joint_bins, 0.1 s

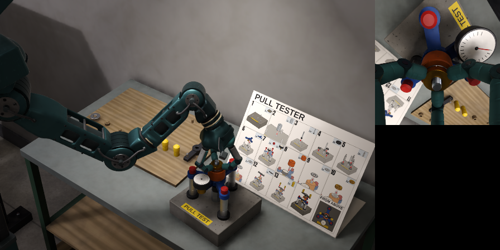R joints 42 43 92 -20 -99 -158, 445 -385 187, 0 0 -100, -27 96 0, 30, tips 0 -24 135, 20 11 135, -20 11 135. Torso joints 729. Base. Camera -565 -1063 1271, 63 49 -61, 61 -80 -1

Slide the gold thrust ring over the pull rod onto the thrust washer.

128 128 128 128 128 128 55 128 126 128 129 129 129 126 129 129 128 128 128 128
